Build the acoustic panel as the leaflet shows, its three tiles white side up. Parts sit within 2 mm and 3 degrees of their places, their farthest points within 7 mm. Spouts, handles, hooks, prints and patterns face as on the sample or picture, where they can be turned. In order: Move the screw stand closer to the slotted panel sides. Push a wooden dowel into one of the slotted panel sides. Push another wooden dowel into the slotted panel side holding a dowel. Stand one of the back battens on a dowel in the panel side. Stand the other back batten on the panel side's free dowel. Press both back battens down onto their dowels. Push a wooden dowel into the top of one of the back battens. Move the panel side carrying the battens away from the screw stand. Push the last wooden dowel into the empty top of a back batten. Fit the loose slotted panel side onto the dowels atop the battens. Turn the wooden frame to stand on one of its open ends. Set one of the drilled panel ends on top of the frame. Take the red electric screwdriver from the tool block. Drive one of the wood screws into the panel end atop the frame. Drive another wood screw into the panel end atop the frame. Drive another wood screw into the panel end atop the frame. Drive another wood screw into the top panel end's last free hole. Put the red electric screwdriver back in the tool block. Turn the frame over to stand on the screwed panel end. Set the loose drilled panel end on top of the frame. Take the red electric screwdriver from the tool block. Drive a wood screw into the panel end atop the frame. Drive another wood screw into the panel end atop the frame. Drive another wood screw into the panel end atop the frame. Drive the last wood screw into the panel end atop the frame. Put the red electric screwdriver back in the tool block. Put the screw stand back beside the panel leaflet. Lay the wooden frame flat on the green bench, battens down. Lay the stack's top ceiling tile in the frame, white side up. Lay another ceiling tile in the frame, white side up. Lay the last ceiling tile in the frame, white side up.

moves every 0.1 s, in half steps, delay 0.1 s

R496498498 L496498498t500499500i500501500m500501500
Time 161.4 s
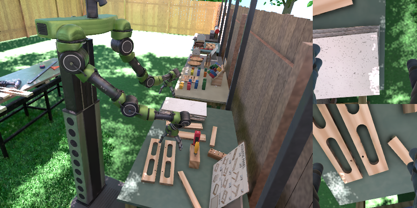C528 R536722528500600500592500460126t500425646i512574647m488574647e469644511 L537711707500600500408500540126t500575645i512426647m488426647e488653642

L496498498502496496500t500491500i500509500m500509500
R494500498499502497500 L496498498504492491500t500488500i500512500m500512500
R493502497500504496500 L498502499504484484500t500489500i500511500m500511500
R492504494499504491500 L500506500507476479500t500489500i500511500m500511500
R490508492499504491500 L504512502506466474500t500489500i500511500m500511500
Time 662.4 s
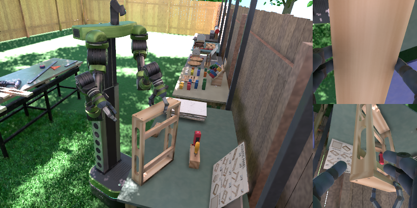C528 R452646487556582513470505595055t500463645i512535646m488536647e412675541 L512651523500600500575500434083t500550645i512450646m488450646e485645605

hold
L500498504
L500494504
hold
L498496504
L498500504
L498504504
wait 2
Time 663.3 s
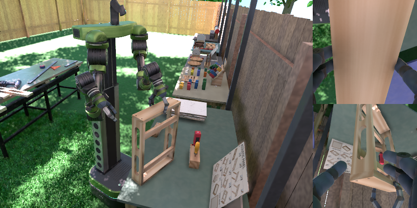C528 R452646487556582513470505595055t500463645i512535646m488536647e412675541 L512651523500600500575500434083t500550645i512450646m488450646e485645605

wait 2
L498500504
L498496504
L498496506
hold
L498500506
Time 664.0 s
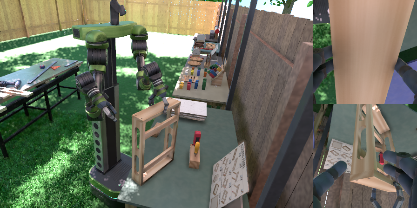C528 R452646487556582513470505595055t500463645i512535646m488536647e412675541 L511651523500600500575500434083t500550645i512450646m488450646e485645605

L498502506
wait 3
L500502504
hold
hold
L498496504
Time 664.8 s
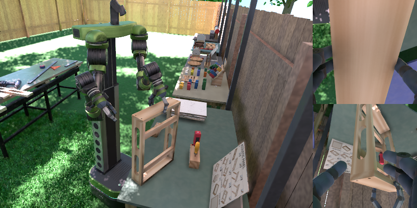C528 R452646487556582513470505595055t500463645i512535646m488536647e412675541 L511651523500600500575500434083t500550645i512450646m488450646e485645605

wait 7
L500498504t500480499i500515499m500516499
Lt500494500i500505500m500505500
Lt500501500i500499500m500499500
Lt500502500i500498500m500498500
Lt500503500i500497500m500497500
Lt500505500i500496500m500496500
Lt500510500i500492500m500491500
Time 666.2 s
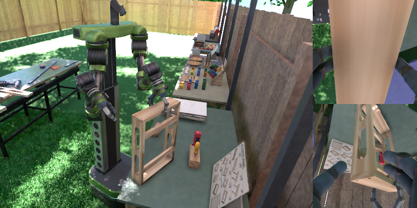C528 R452646487556582513470505595055t500463645i512535646m488536647e412675541 L511651523500600500575500434091t500554645i512446646m488446646e485645605

Lt500508500m500493500
Lt500504500i500496500m500496500
hold
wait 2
L498480504
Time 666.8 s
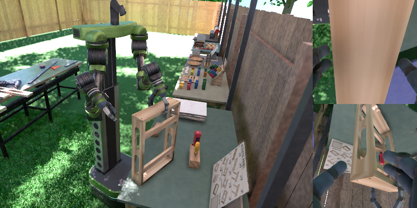C528 R452646487556582513470505595055t500463645i512535646m488536647e412675541 L511651523500600500575500434104t500561645i512440646m488440646e485645605

L502460505
L511434505500498500500
L520422504500496500500
L520434504
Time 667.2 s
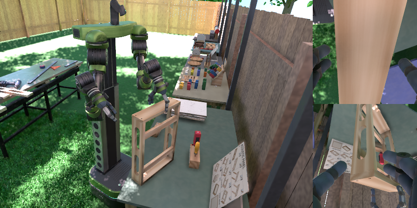C528 R452646487556582513470505595055t500463645i512535646m488536647e412675541 L512644523500600500575500434104t500561645i512440646m488440646e486641602

hold
hold
hold
hold
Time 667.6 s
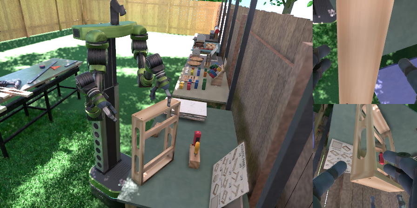C528 R452646487556582513470505595055t500463645i512535646m488536647e412675541 L514639524500600501576500435104t500561645i512440646m488440646e487637601

hold
L543492507500492500500t500495500i500505500m500505500
L586486507500484500500t500487500i500512500m500513500
L628488510500476500500t500487500i500513500
L645494510499474502500t500487500i500512500m500512500
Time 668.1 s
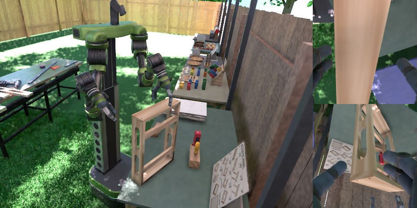C528 R451646487556582513470505595055t500463645i512535646m488536647e412675541 L521638524500600501579501438089t500553645i512448646m488448646e492634601

L651504511498472499500t500498500i500501500m500501500
L650508510498472499500t500486500i500510500m500511500
L643514511498472499500t500496500i500504500m500504500
L630514510498472499500t500496500i500505500m500505500
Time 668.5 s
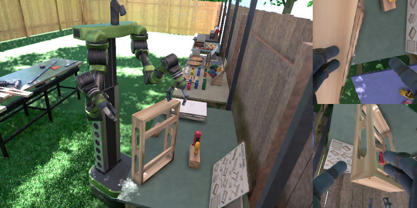C528 R452646487556582513470505595055t500463645i512535646m488536647e412675541 L543638525499600501587501450068t500542645i512457647m488457647e503628601

L602512510498474499500t500489498i500510499m500509499
L570508507499478497500t500500501i500502500m500502500
L539504505t500502500
L517502505501492498500t500506501
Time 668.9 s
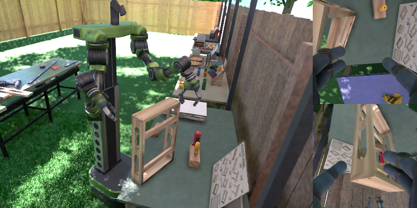C528 R452646487556582513470505595055t500463645i512535646m488536647e412675541 L560640525500600500593501463059t500538645i512462646m488462646e509622602

L505498504500496500500
hold
hold
hold
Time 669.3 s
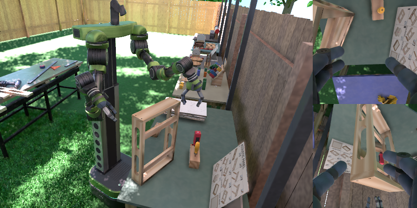C528 R452646487556582513470505595055t500463645i512535646m488536647e412675541 L560640525499600500593501464062t500541646i512461646m488461646e509621602

L500500506
R500506504e501508498 L500508506e500506500
R498522504e501524498 L498524506e500522500
R498542504e502542501 L498542504e500540500
R498560504e501558507 L498560504e500554500
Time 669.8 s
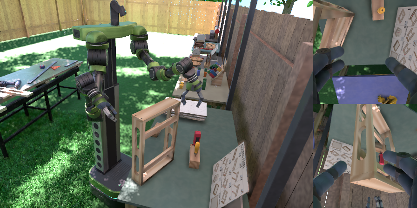C528 R452649487556582513470505595055t500463645i512535646m488536647e412678541 L560643526499600500593501464062t500541646i512461646m488461646e509624602

R498568504e501562507 L499566502e500560500
R498568504e501564507 L498568504e500562500
R498562504e501562503 L498562504e500558500
R498558504e502560501 L498558504e500556500
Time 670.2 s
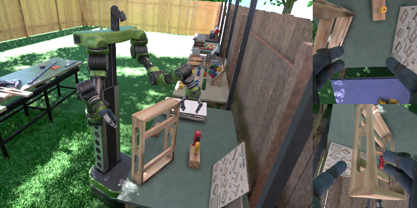C528 R451660487556582513470505595055t500463645i512535646m488536647e412688542 L560654525499600500593501464063t500541646i512461646m488461646e509634602

R500550504e503554493 L498550504e501550498
R500534504e503542488 L498534504e502536496
hold
hold
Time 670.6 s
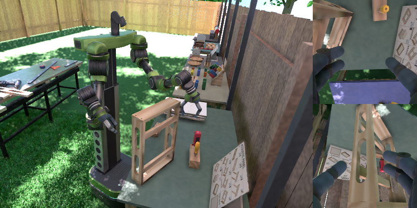C528 R452666487556582513470505595055t500463645i512535646m488536647e412695541 L560660525500600500593501464063t500541646i512461646m488461646e509641602

hold
L500500506
hold
hold
L511508511500496504500
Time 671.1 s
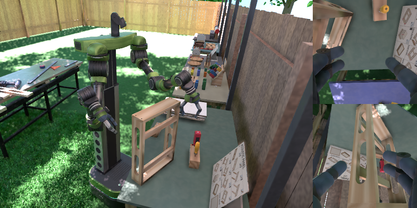C528 R452666487556582513470505595055t500463645i512535646m488536647e412695541 L560660525499600500593501464063t500541646i512461646m488461646e509641602

L525518519501490507500
L548538535501486513500
L566556551502486516500
L578574569500484515500
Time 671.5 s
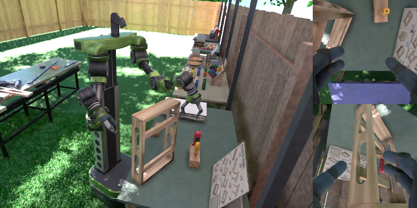C528 R451666487556582513470505595055t500463645i512535646m488536647e412695541 L564664528495600501595505469063t500541646i512461646m488461646e513641604

L580586578502484512500
L575592585500482506500
L569596589499480502500
L562600591499478497500
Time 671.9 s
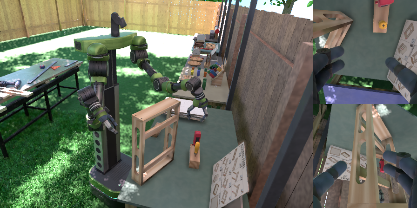C528 R452666487556582513470505595055t500463645i512535646m488536647e412695541 L576676539489599501597511477063t500541646i512461646m488461646e519650611

L555602592500476494500
L547606591502476490500
L541610588502476486500
L533612578502478486500
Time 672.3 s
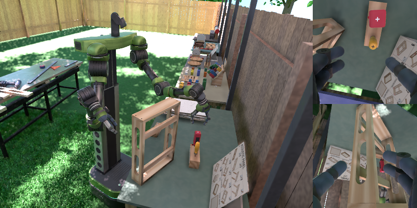C528 R452666487556582513470505595055t500463645i512535646m488536647e412695541 L585692552492600500599508489063t500541646i512461646m488461646e520663620

L525608566502480486500
L515592547500486489500
L507572529
L502546516500496496500
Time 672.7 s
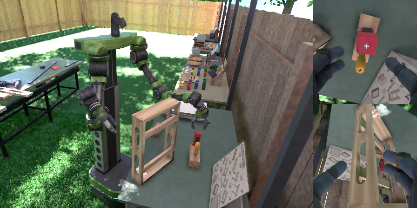C528 R452666487556582513470505595055t500463645i512535646m488536647e412695541 L589709561499600500600501499063t500541646i512461646m488461646e517673626

hold
hold
hold
hold
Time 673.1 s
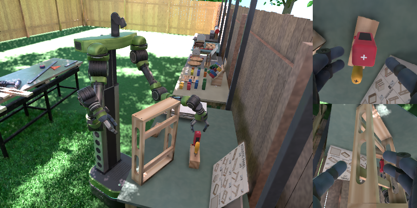C528 R452666487556582513470505595055t500463645i512535646m488536647e412695541 L589712562500600500600500500063t500541646i512461646m488461646e517675627

hold
L499516502502500501500
L499534502
L497554501
L497566501503500499500
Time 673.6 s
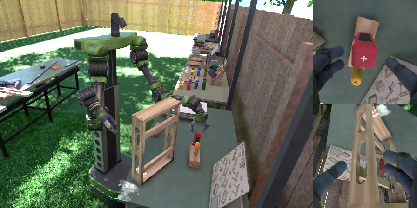C528 R452666487556582513470505595055t500463645i512535646m488536647e412695541 L589715562500600501600500500063t500541646i512461646m488461646e516675627

L497574503
L497576503
L498576504
L498574504
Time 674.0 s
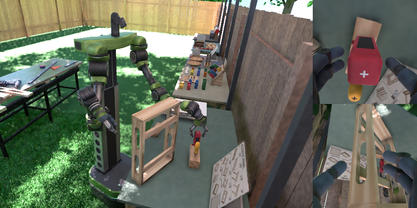C528 R452666487556582513470505595055t500463645i512535646m488536647e412695541 L589728562500600502600500500063t500541646i512461646m488461646e516676628

L498566504
L498556504
L498536504
hold
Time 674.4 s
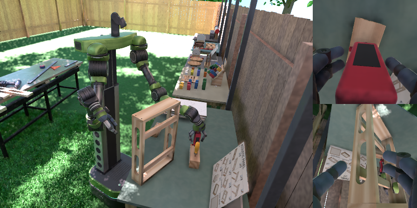C528 R452666487556582513470505595055t500463645i512535646m488536647e412695541 L589737562500600502600500500063t500541646i512461646m488461646e515676628

hold
hold
hold
Lt500496500i500504500m500504500
Lt500488500i500512500m500512500
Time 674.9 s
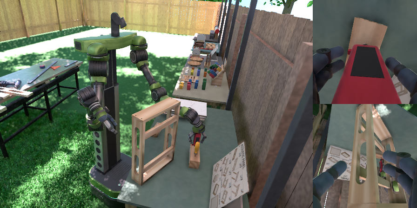C528 R452666487556582513470505595055t500463645i512535646m488536647e412695541 L589738562501600502600499500062t500541646i512461646m488461646e515676628

Lt500488500i500512500m500512500
L499498502t500488500i500512500m500512500
Lt500495500i500504500m500504500
Lt500487496i500509498m500509498
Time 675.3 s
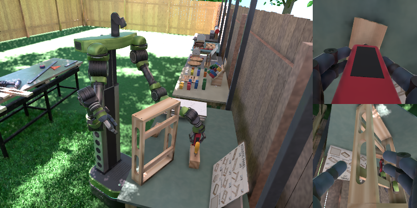C528 R452666487556582513470505595055t500463645i512535646m488536647e412695541 L589738562501600502600499500039t500529646i512473647m488473647e516676628

Lt500471487i500522492m500522492
Lt500458476i500533486m500534486
Li500534485m500534485
Lt500459477i500536484m500536484
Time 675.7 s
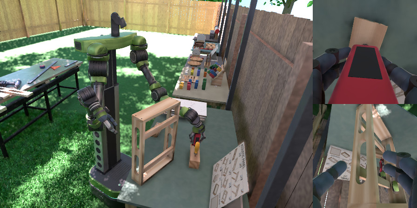C528 R452666487556582513470505595055t500463645i512535646m488536647e412695541 L589738562500600502600500500035t500525644i512473646m488473646e516676628

Lt500460477
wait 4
L499494502
hold
hold
L499474502
L499452502
L499428502
L498416504
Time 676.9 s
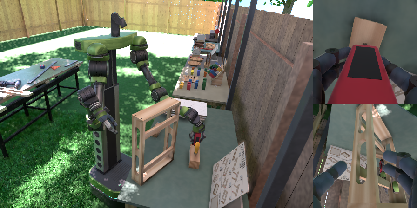C528 R452666487556582513470505595055t500463645i512535646m488536647e412695541 L589735562500600502600500500035t500525644i512473646m488473646e515676628

L498408504
L501408509500498500500
L504414532500494500500
L508428564500490500500
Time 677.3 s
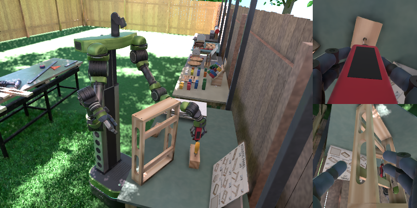C528 R452666487556582513470505595055t500463645i512535646m488536647e412695541 L589722562501600502600499500035t500525644i512473646m488473646e516676628

R498498504 L513452600500484500500
L518474629500480500500
L520494645499478502500
L522508652499476502500
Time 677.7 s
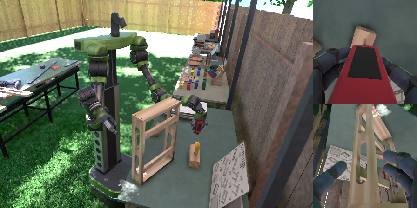C528 R452666487556582513470505595055t500463645i512535646m488536647e412695541 L591715578501600501600499510035t500525644i512473646m488473646e515683636

L521516654500476500500
L520520651500476500500
L520522651500476500500
L520524651500476500500
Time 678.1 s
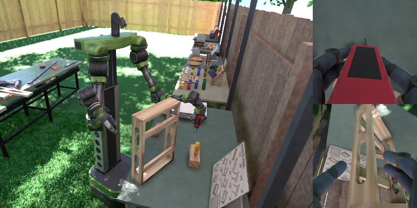C528 R452666487556582513470505595055t500463645i512535646m488536647e412695541 L594718598500600501598500520035t500525644i512473646m488473646e514691648

L520526645500476500500
L518524635500476500500t500460478
L513518605500476500500
L508512575500480500500
